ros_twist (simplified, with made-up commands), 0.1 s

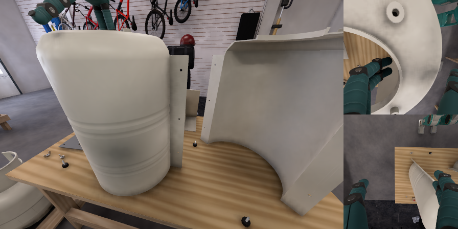R 387 -469 1140, 0 0 -100, 0 100 0, 126, tips 0 -75 146, 12 74 147, -12 74 147. L 491 240 1092, -21 2 -98, -97 10 21, 107, tips 0 100 130, 12 -25 146, -12 -25 146. Base. Head 8 28. Camera 198 13 1071, 87 12 -47, 14 -99 0

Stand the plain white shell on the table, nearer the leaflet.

right_twist: {linear: {x: 0.000, y: 0.000, z: 0.000}, angular: {x: 0.00, y: 0.00, z: 0.00}}
right_gripper: {position: 0.126}
right_thumb: {thumb_x: 0.000, thumb_y: 0.000, thumb_z: 0.000}
right_index: {index_x: 0.000, index_y: 0.000, index_z: 0.000}
right_middle: {middle_x: 0.000, middle_y: 0.000, middle_z: 0.000}
left_twist: {linear: {x: -0.001, y: 0.001, z: -0.017}, angular: {x: 0.00, y: 0.00, z: 0.00}}
left_gripper: {position: 0.106}
left_thumb: {thumb_x: 0.000, thumb_y: 0.000, thumb_z: 0.000}
left_index: {index_x: 0.000, index_y: 0.000, index_z: 0.000}
left_middle: {middle_x: 0.000, middle_y: 0.000, middle_z: 0.000}
cmd_vel: {linear: {x: 0.000, y: 0.000}, angular: {z: 0.00}}
head: {pan: 0.00, tilt: 0.00}
